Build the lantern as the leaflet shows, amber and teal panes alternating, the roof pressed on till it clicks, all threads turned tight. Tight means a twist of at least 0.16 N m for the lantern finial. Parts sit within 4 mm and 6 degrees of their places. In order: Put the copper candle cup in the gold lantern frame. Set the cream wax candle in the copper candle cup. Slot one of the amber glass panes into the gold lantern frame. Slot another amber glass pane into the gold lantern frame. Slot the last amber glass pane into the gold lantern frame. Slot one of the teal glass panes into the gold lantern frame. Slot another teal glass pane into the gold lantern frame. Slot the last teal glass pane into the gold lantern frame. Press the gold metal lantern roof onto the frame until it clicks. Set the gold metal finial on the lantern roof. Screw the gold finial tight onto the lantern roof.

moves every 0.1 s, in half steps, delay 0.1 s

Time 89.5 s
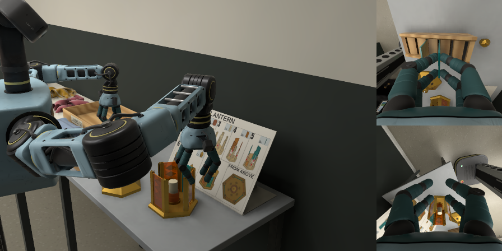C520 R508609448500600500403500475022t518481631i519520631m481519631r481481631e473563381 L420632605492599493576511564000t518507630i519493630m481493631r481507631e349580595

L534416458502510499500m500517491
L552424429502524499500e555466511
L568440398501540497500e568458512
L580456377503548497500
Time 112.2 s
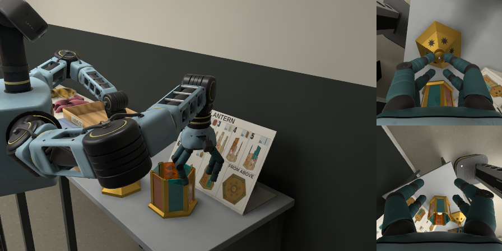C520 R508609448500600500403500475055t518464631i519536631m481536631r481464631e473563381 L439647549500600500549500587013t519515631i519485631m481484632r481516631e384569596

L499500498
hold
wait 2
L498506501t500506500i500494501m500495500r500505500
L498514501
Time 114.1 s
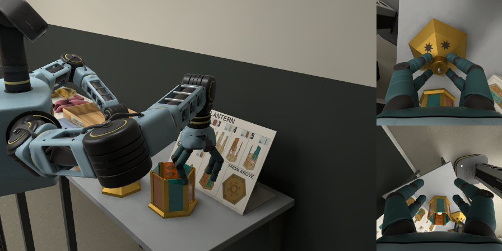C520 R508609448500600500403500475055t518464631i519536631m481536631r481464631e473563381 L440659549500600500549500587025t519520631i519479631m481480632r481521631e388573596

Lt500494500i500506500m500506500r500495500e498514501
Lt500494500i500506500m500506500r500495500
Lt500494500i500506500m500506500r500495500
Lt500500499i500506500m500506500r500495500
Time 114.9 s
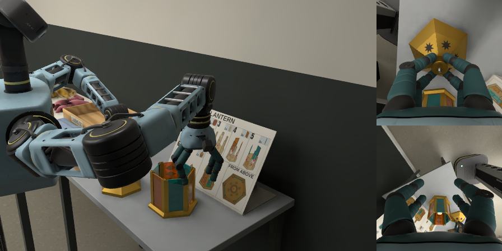C520 R508609448500600500403500475055t518464631i519536631m481536631r481464631e473563381 L440659549500600500549500587011t519514631i519487632m481490632r481513632e387574596

L498488501t499484494i500522489m500520488r500479489
L498472501t500485493i500522489m500520488r500480490
L497446499t499484493i500523488m500521487r500479489
L497420499i500523487
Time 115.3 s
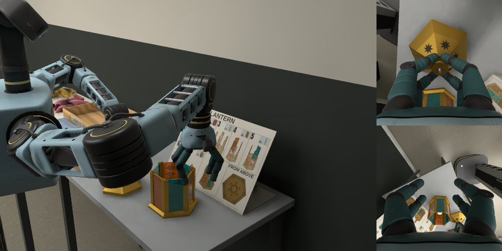C520 R508609449500600500403500475055t518464631i519536631m481536631r481464631e473563381 L440657549500600500549500587003t520510630i519491631m481494630r481509630e386573596

L503390497t499484492i500524486m500522486r500478488
L512366492t499483491i500527484m500525484r500476486
L529356479501496502500
L550358466501490502500
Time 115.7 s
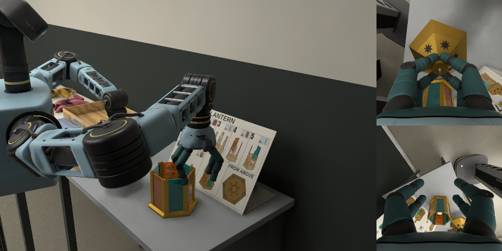C520 R508609448500600500403500475055t518464631i519536631m481536631r481464631e473563381 L440643549501600500549500587001t520508630i519491630m481494630r481509630e383569597

L576376450501478502500r500476486
L598398436500466500500e602436445
L615422424500460500500e618444431
L623442417499458498500e622454417
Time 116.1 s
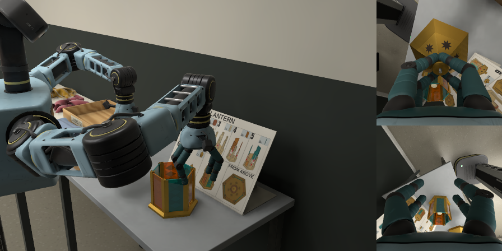C520 R508609449500600500403500475055t518464631i519536631m481536631r481464631e473563381 L451623543500600500540500592000t521505628i519492630m481494630r481509630e393560592

L629456415499458498500
L629470415499456498500
L624484419499456498500
L612498425499458496500
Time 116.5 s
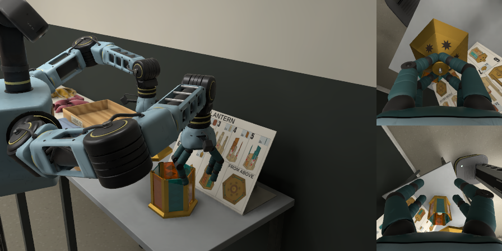C520 R508609448500600500403500475055t518464631i519536631m481536631r481464631e473563381 L471615530499600501518500598000t521505628i519492630m481494630r481509630e412554578

L590520441499470496500
L564534459
L536540477
R497498503 L518534490
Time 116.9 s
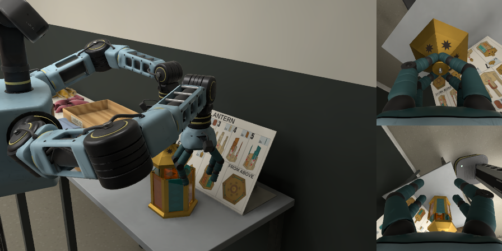C520 R508609448500600500403500475055t518464631i519536631m481536631r481464631e473563381 L488617520499600500499500600000t521505628i519492630m481494630r481509630e425556564

L506526498
L501516502
hold
L498504501
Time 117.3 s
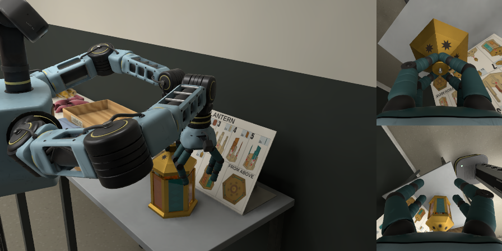C520 R508609448500600500403500475055t518464631i519536631m481536631r481464631e473563381 L490622518500600500498500600000t521505628i519492630m481494630r481509630e428558562

hold
L496500501
hold
hold
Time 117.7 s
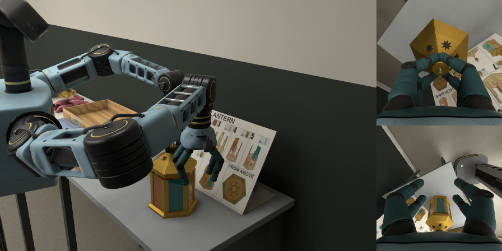C520 R509609448500600500403500475055t518464631i519536631m481536631r481464631e473563381 L490622518500600500498500600000t521505628i519492630m481494630r481509630e428558562

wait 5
L494498502
hold
hold
hold
hold
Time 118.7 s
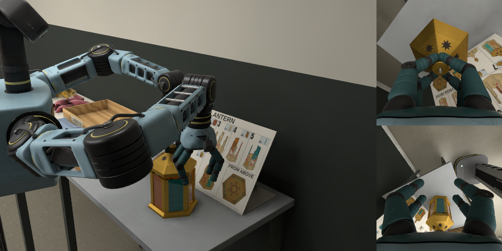C520 R509609448500600500403500475055t518464631i519536631m481536631r481464631e473563381 L490622518500600500498500600000t521505628i519492630m481494630r481509630e428558563

L497500499498504501500
L499504498496506501500
L497510499496506499500
L497514499
L496514501
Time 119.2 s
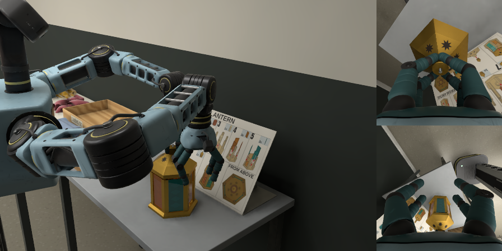C520 R509609448500600500403500475055t518464631i519536631m481536631r481464631e473563381 L490624518500600498501502600000t521505628i519492630m481494630r481509630e428559563

L496514501
L496512501
L498510501
hold
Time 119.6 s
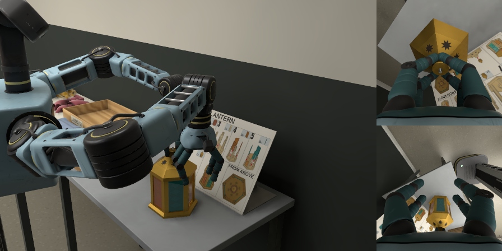C520 R509609448500600500403500475055t518464631i519536631m481536631r481464631e473563381 L490626518500600498501502600000t521505628i519492630m481494630r481509630e428560563

hold
hold
L496498501
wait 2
L496500501
L496504501502502499500
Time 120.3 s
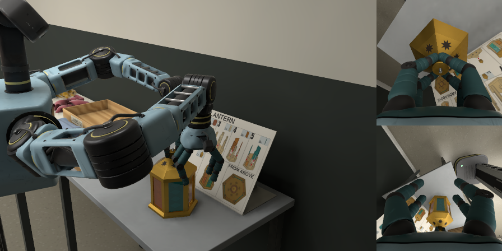C520 R509609448500600500403500475055t518464631i519536631m481536631r481464631e473563381 L490627518500600498501502600000t521505628i519492630m481494630r481509630e428561563

L496508501
L496510501
L496512501
L496516501
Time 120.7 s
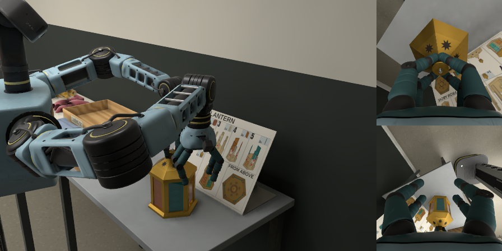C520 R508609448500600500403500475055t518464631i519536631m481536631r481464631e473562381 L490628518501600499502501600000t521505628i519493630m481495630r481509630e428561563

L496518501
L496520501
hold
hold
L497512503
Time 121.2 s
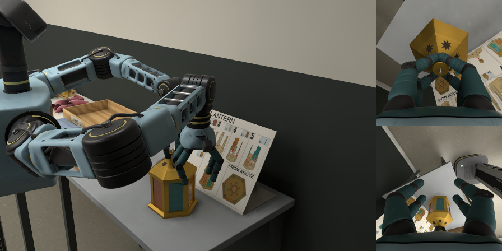C520 R508609448500600500403500475055t518464631i519536631m481536631r481464631e473562381 L490628518501600499502501600000t521505628i519493630m481495630r481509630e428561563

L497506503
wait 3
L497500503
L497494503
L497492503
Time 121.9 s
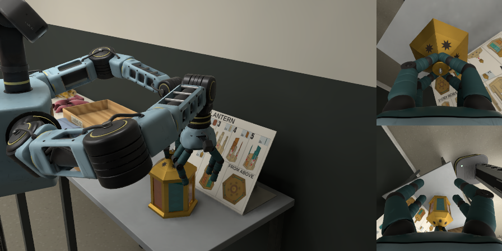C520 R508609448500600500403500475055t518464631i519536631m481536631r481464631e473563381 L490628518501600499502501600000t521505628i519493630m481495630r481509630e428561563

hold
L497492503
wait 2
L497498503t499490495i500522487m500521487r500478488
L497500503t499500499i500509495m500507495r500491495
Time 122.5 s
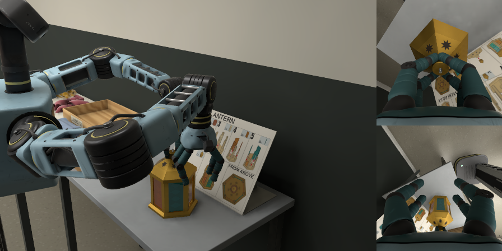C520 R509609448500600500403500475055t518464631i519536631m481536631r481464631e473563381 L490628518500600499502501600000t521505628i519492630m481495630r481509630e428561563

Lt499511502i500493500m500491500r500506500
Lt499516503i500487501m500485501r500511501
Lt498517503i500486501m500484501r500512501
L496498501t497512502i500487501m500487501r500511502
L497486499t498503501i500496501m500495501r500504501
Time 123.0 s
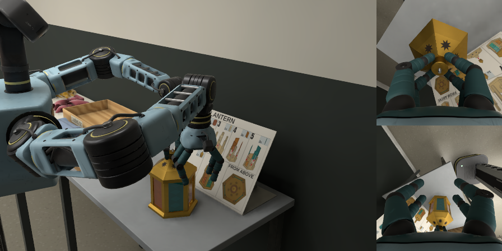C520 R508609448500600500403500475055t518464631i519536631m481536631r481464631e473562381 L490628518500600499502501600021t520519631i519482631m481482631r481518630e428561563

L497468499t499499500m500500501
L496444501i500502500m500502500r500499500
L496430506r500499500
L491430518t500499500r500499500
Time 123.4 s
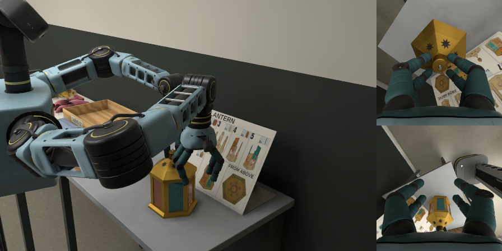C520 R509609448500600500403500475055t518464631i519536631m481536631r481464631e473563381 L490624518500600499502501600028t518522631i519478631m481478631r481522631e428560563

L487442530
L482464540500504500500
L480482545500514500500
L476498559501534502500
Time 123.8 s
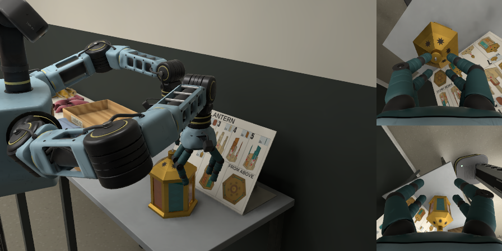C520 R508609448500600500403500475055t518464631i519536631m481536631r481464631e473563381 L489614522501600499503501600027t518521631i519478631m481479631r481521631e425556565

L469508576501554502500
L460522605501570502500
L451534627500580500500e435524580
L444544642500586500500
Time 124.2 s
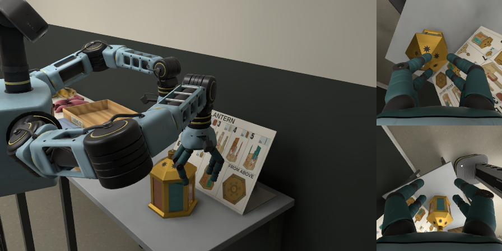C520 R509609448500600500403500475055t518464631i519536631m481536631r481464631e473563381 L485615532500600499526501596027t518521631i519478631m481479631r481521631e419557573

L441550648502586499500
L442552649502586499500
L442554649502584499500
L442554649503584501500
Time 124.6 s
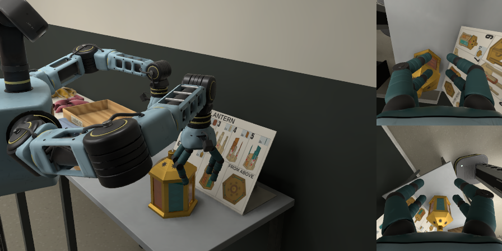C520 R508609448500600500403500475055t518464631i519536631m481536631r481464631e473562381 L475623558500600499571501570027t518521631i519479631m481479631r481521631e402564589

L440554650503584501500
L440554650503584501500
L441554652502584499500
L443552651502584499500e435528520
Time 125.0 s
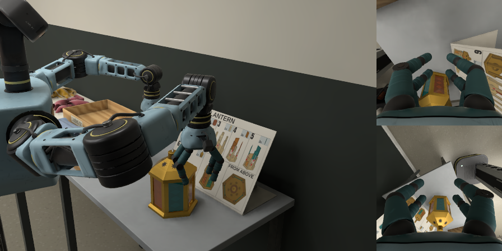C520 R508609449500600500403500475055t518464631i519536631m481536631r481464631e473562381 L467631579499600499593501536027t518521631i519479631m481479631r481521631e392569594

L443552651502584499500e446524515
L442552649502586499500e457522511
L443552647502586499500e467522507
L447552635501584497500
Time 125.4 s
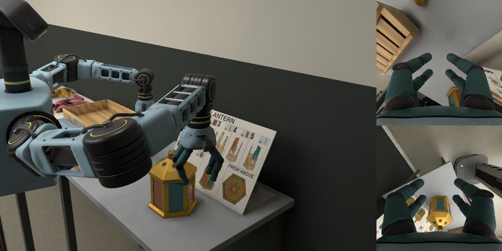C520 R508609449500600500403500475055t518464631i519536631m481536631r481464631e473563381 L458640603499600499600501490027t518521631i519479631m481479631r481521631e382574597

L455548620503580497500
L465540593503566497500
L472534571504552499500
L477534557502532499500
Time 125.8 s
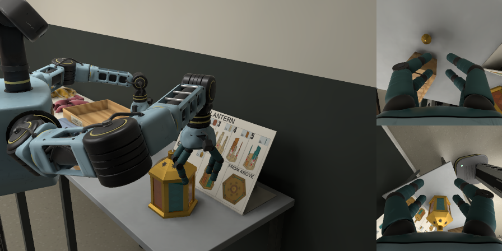C520 R508609449500600500403500475055t518464631i519536631m481536631r481464631e473562381 L450648623500600499586500449027t518521631i519479631m481479631r481521631e379577598

L479538550
L485538537502506499500
L491534524
L495524510
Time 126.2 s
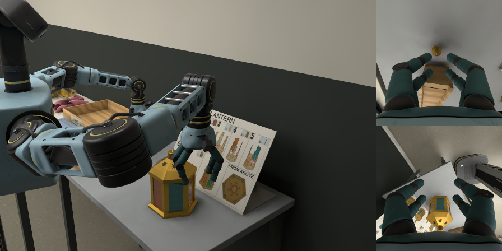C520 R508609449500600500403500475055t518464631i519536631m481536631r481464631e473562381 L447654632500600499578500437027t518521631i519479631m481479631r481521631e381580598

L497516503
L497508499
hold
hold
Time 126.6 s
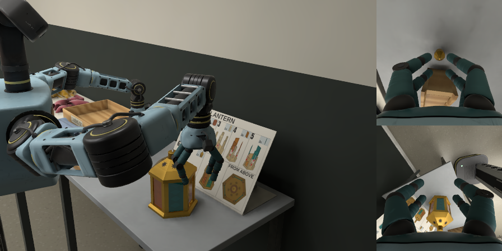C520 R508609449500600500403500475055t518464631i519536631m481536631r481464631e473562381 L446657633500600500578500437027t518521631i519479631m481479631r481521631e381581598

L499500498
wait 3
L497498499
hold
L499498496
hold
hold
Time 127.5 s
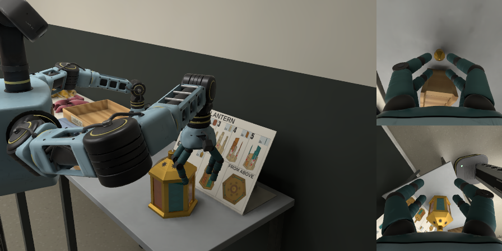C520 R508609449500600500403500475055t518464631i519536631m481536631r481464631e473562381 L446658633500600500578500437027t518521631i519479631m481479631r481521631e381581598

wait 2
L497506499t500499500i500501500m500501500r500499500
L497516499
L499534496
L499550496i500501500
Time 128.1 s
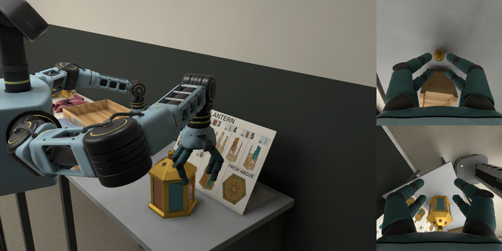C520 R508609449500600500403500475055t518464631i519536631m481536631r481464631e473562381 L446659633500600500578500437025t518521631i519479631m481479631r481521631e381582598

L499556496
L499554498
L497542499
L497530499
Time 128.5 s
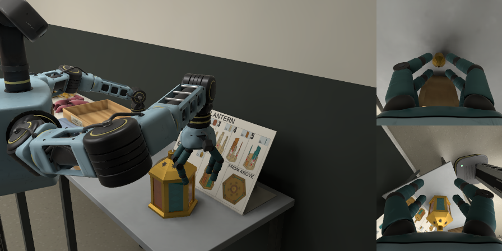C520 R508609449500600500403500475055t518464631i519536631m481536631r481464631e473562381 L446667632500600500578500437024t518520631i519480631m481480631r481520631e384585597

L499516498
hold
hold
hold
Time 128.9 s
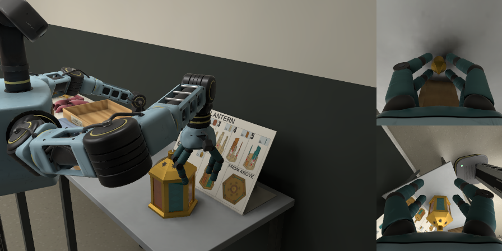C520 R508609449500600500403500475055t518464631i519536631m481536631r481464631e473562381 L446671632500600500578500437024t518520631i519480631m481480631r481520631e385586597

Lt500494500i500505500m500505500r500495500
L497498499500502500500
Lt500494500i500505500m500505500r500495500
L497498499500500500500t500494500i500505500m500505500r500495500
Lt500494500i500505500m500505500r500495500
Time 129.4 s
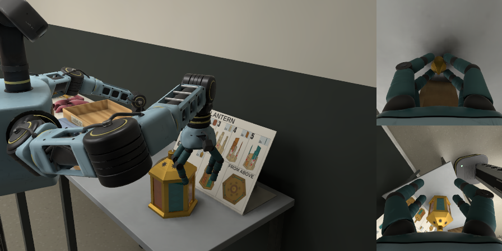C520 R508609449500600500403500475055t518464631i519536631m481536631r481464631e473562381 L446671632500600500577500437014t518515631i519484631m481484631r481516631e385586597

L497498499500500500500t500494500i500505500m500505500r500495500
Lt500500499i500505500m500499500r500495500
Li500503500m500499500r500495500
Lt500491496i500511495m500512495r500489495
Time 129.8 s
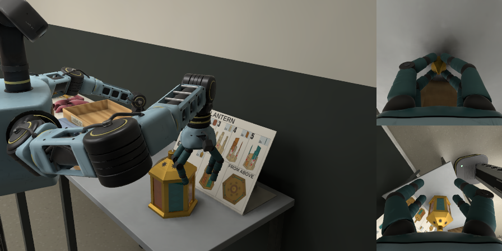C520 R508609449500600500403500475055t518464631i519536631m481536631r481464631e473562381 L446671632500600500577500437006t518510632i519488632m481487631r481511631e385586597

L499498498t500478489i500529482m500531483r500472482
L499486498t500473485i500536474m500537475r500465474
L499470498t500477486r500468476
L497436499m500530478
